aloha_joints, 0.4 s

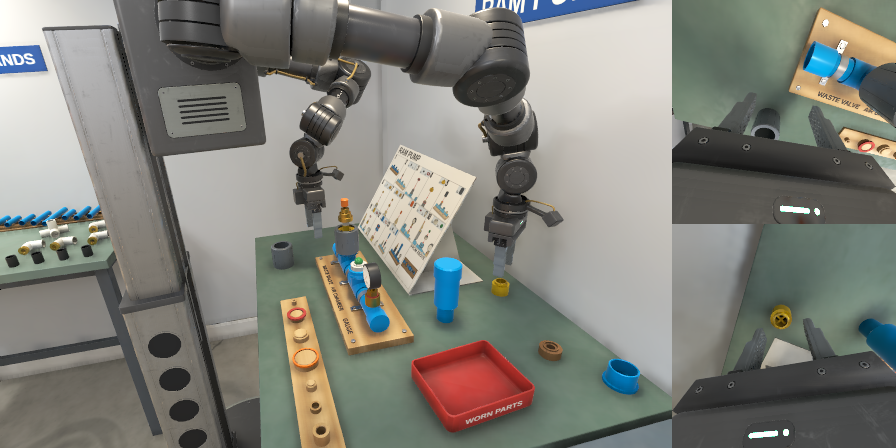R joints 81 12 -126 58 -52 11 19, 607 -215 74, 0 0 -100, -83 -55 0, 53. L joints 77 3 -126 129 -69 -33 33, 263 112 102, 0 0 -100, -1 -100 0, 74. Torso joints 884. Base. Camera 60 -794 491, 26 89 -38, 95 -31 -6
[1.338, 0.056, -2.199, 2.251, -1.197, -0.573, 0.583, 0.67, 1.413, 0.217, -2.200, 1.015, -0.916, 0.196, 0.328, 0.48, 0.884, 0.000, 0.000, 0.000]

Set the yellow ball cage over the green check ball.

[1.338, 0.058, -2.198, 2.251, -1.196, -0.573, 0.580, 0.67, 1.374, 0.175, -2.215, 0.930, -0.898, 0.213, 0.308, 0.48, 0.884, 0.000, 0.000, 0.000]
